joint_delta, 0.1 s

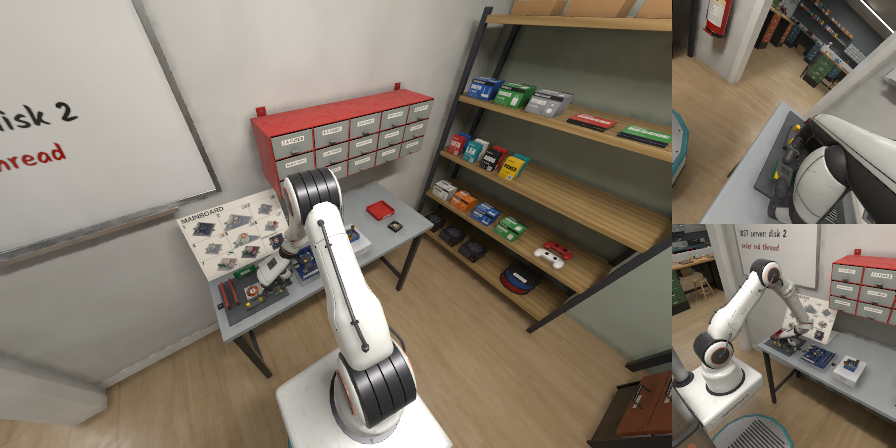R joints 7 47 104 -111 -57 53, 556 72 13, 2 1 -100, -2 100 1, 13, tips 24 41 155, 25 89 157, 9 62 105, -14 57 93, -30 56 85. Torso joints 578. Base. Camera 12 114 880, 61 -38 -70, -52 -85 0

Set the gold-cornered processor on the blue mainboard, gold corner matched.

R500500500500500500487t500505498i501495498m500500495r500500496l501500496 B500500500
